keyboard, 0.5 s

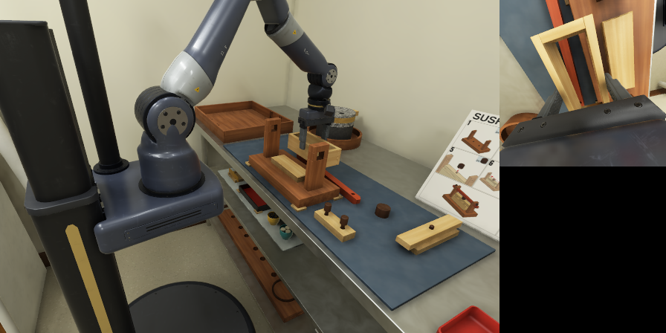R 221 350 862, 0 100 0, -90 0 -44, 77. Base. Camera 471, 1 46 89, 100 -2 0

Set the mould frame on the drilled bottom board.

> a70 s42 x10
